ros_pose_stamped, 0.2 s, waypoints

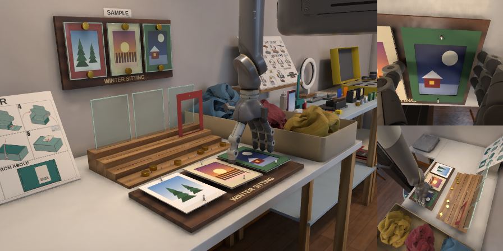R 361 -288 50, 0 0 -100, -28 -96 0, 143, tips 0 -85 176, 30 81 178, 0 81 178, -30 81 178. Camera 16 666 401, 50 -83 -25, -86 -51 -3
pose: {position: {x: 0.3607, y: -0.2875, z: 0.0505}, orientation: {x: -0.990, y: 0.141, z: 0.002, w: 0.001}}
gripper: {position: 0.1425}
thumb: {thumb_x: 0.0000, thumb_y: -0.0846, thumb_z: 0.1759}
index: {index_x: 0.0303, index_y: 0.0813, index_z: 0.1784}
middle: {middle_x: 0.0000, middle_y: 0.0812, middle_z: 0.1781}
ring: {ring_x: -0.0303, ring_y: 0.0813, ring_z: 0.1781}

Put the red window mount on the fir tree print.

pose: {position: {x: 0.3607, y: -0.2876, z: 0.0594}, orientation: {x: -0.990, y: 0.140, z: 0.002, w: 0.001}}
gripper: {position: 0.1508}
thumb: {thumb_x: 0.0000, thumb_y: -0.0884, thumb_z: 0.1759}
index: {index_x: 0.0303, index_y: 0.0848, index_z: 0.1785}
middle: {middle_x: 0.0000, middle_y: 0.0857, middle_z: 0.1781}
ring: {ring_x: -0.0303, ring_y: 0.0858, ring_z: 0.1782}
